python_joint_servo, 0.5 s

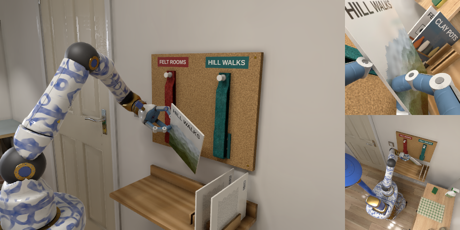R joints 16 28 36 103 -77 95 -55, 515 -135 304, 7 -92 -39, -13 38 -92, 44, tips 0 -41 147, -5 -3 132, -37 21 148. Torso joints 518. Base. Camera -174 -738 554, 74 64 -21, 65 -76 0
arm.servo_j([0.282, 0.481, 0.634, 1.803, -1.342, 1.658, -0.958])
arm.gripper.move(0.044)
arm.move_thumb(0.000, -0.041, 0.147)
arm.move_index(-0.005, -0.003, 0.132)
arm.move_middle(-0.037, 0.021, 0.148)
torso.move(0.518)
base.move(0.000, 0.000, 0.000)

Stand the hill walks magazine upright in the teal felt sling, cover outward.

arm.servo_j([0.163, 0.519, 0.598, 1.890, -1.566, 1.726, -1.094])
arm.gripper.move(0.043)
arm.move_thumb(0.000, -0.036, 0.147)
arm.move_index(-0.015, -0.009, 0.122)
arm.move_middle(-0.027, 0.023, 0.146)
